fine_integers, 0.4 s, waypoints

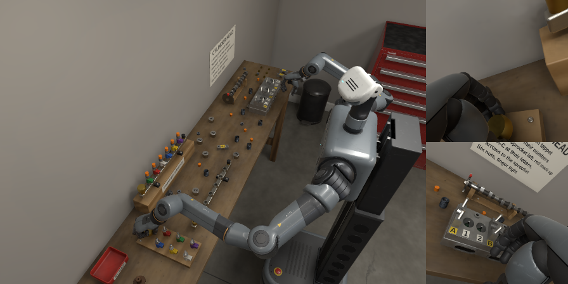R 342 -522 160, 1 1 -100, 92 -40 0, 36, tips 17 21 123, 26 73 125, 6 73 124, -13 40 66. L 694 450 35, 0 0 -100, -90 -43 0, 28, tips 16 -21 123, 25 -67 125, 6 -65 124, -13 -41 63. Base. Camera 211 963 1194, 26 -66 -71, -93 -36 0
34176,-52192,15953,-26203,-17174,-185,3622,1663,2055,12341,2591,7312,12472,560,7341,12441,-1310,4015,6647,69395,44985,3482,26566,-16752,70,2829,1645,-2108,12347,2529,-6656,12462,560,-6518,12425,-1323,-4067,6251,0,0,0

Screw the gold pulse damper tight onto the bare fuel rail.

34177,-52207,15956,-26204,-17175,-186,3626,1652,2000,12345,2572,7248,12467,560,7492,12449,-1318,4014,6657,68972,44720,6068,26613,-16780,-40,1376,1846,-3714,12046,2432,-5879,12264,560,-5828,12239,-1325,-4067,5849,-12,0,-1
